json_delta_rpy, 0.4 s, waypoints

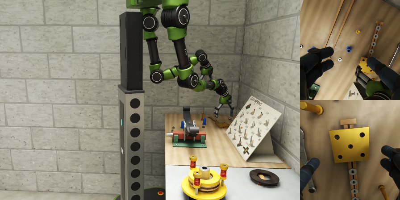R 576 -28 928, -2 0 -100, -99 11 2, 101, tips 0 -60 146, 12 58 147, -12 58 147. L 473 99 1128, -4 15 -99, 100 1 -4, 54, tips 0 36 145, 12 -35 147, -12 -34 146. Base. Camera -456 -1480 1435, 30 93 -23, 95 -30 1

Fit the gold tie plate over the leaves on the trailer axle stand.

{"right": {"position": {"x": -1.9, "y": 0.7, "z": -68.7}, "rotation": {"roll": 0.6, "pitch": -0.4, "yaw": -0.5}, "thumb": {"thumb_x": 0.0, "thumb_y": -0.3, "thumb_z": 0.0}, "index": {"index_x": 0.0, "index_y": 0.4, "index_z": -0.1}, "middle": {"middle_x": 0.0, "middle_y": 0.3, "middle_z": 0.0}}, "left": {"position": {"x": 0.1, "y": -0.1, "z": -0.1}, "index": {"index_x": 0.0, "index_y": -0.3, "index_z": 0.0}, "middle": {"middle_x": 0.0, "middle_y": 0.5, "middle_z": 0.0}}, "base": {"forward": 0.1, "left": 0.0, "turn_left": 0.0}}
